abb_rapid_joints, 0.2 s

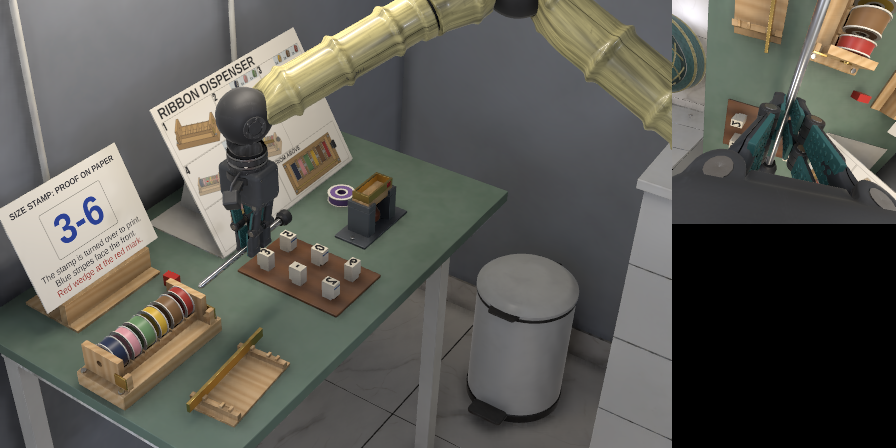R joints 126 39 39 83 122 72 -29, 849 -367 159, -2 -1 -100, 81 -58 -1, 9. Torso joints 564. Camera 754 986 1153, -2 -81 -58, -100 3 0
MoveAbsJ [125.7,39.4,39.4,82.6,121.6,71.8,-28.8], vmax, fine, tool0;
g_MoveTo 9.2;
Set_torso [563.6];

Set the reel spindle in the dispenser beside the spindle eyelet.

MoveAbsJ [124.9,41.1,38.8,79.1,120.8,73.1,-32.7], vmax, fine, tool0;
g_MoveTo 0.0;
